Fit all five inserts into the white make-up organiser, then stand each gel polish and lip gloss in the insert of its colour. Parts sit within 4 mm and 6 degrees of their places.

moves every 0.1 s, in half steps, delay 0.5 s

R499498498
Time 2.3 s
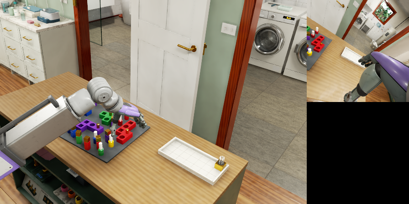C531 R486668474500600500578500562093t515490622i521603619m504605623r487605619l472601598e447630444

hold
Ri501500500r500493502l500498501
Ri502500500m501500500r500464501l501481507
Rm502500500r501442485l504457503
Rm502500500r503441464l509441481
Ri501500500r504464462l509454467
Rr503486474l506477471
Rr501496489l503494489
Rr500499495l501499498
R499496498l501499498
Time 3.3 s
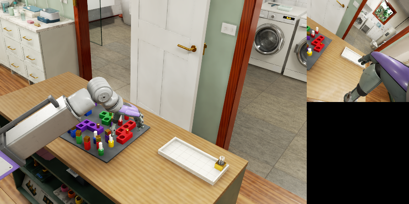C531 R486668474500600500578500562093t515490622i523603619m505605623r487556614l474568605e447630444

R499486498e500488500
R499474498r500499498l501500498e500476500
R499462498e500464500
R499454498r500500499l501500499e500456500
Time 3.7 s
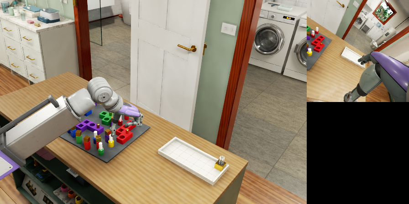C531 R486668474500600500578500562093t515490622i524603619m506605623r491532581l481533574e447630444

R499446498e500448500
R499448498e500450500
R499452498e500454500
R501458497e500458500
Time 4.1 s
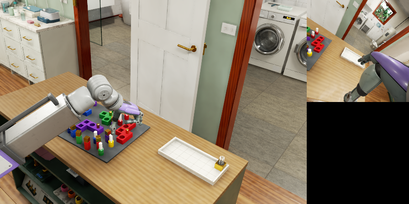C531 R486665474500600500578500562093t515490622i524603619m506605623r491531579l481532571e447625444

R501456497e501456497
R499456498e500458500
R499458498e500460500
R499458498e500460500
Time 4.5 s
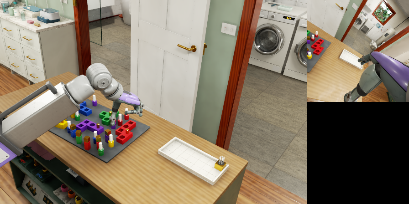C531 R486654474500600500578500562093t515490622i524603619m506605623r491532578l481532571e447615444

R499456498e500458500
R499460498e500462500
R499464498e498464501
R499458498e500460500
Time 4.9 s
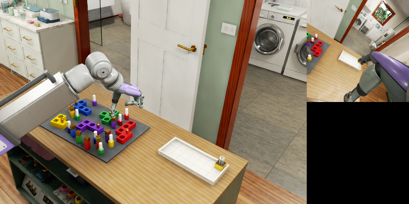C531 R486645474500600500578500563093t515490622i524603619m506605623r491532578l481532571e447606444

R498456497e499458498
R498462497e499462498
R499464498e500464500
R499464498e500464500
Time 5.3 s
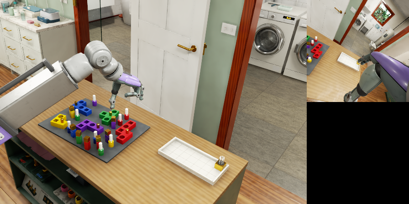C531 R486637474500600500578500562093t515490622i524603619m506605623r491532578l481532571e447598444

R499472498e498472501
hold
hold
R499496498
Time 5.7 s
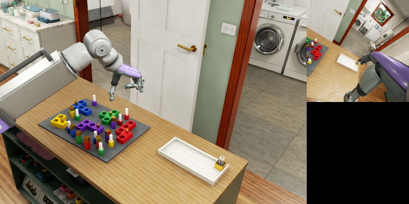C531 R486629474500600500578500562093t515490622i524603619m506605623r491532578l481532571e447590444

hold
hold
hold
B501500500
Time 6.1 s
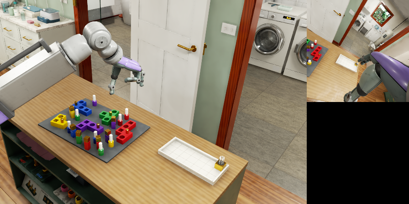C531 R486625474500600500578500562093t515490622i524603619m506605623r491532578l481532571e447586444

B508499500
B519497500
B530494500
B539492500
B547491499
